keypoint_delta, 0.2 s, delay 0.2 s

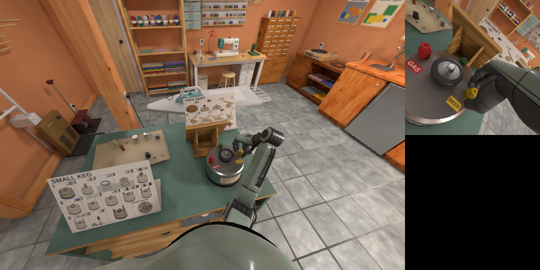R 221 648 506, 0 100 0, -43 0 90, 33, tips 20 30 149, 31 82 150, 8 82 150, -13 49 79. Base. Head 21 45. Camera 817, 0 71 71, 100 0 0

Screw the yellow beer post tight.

R502500500496499504499499496t500503500i500498500m500498500r500500499 B500500500
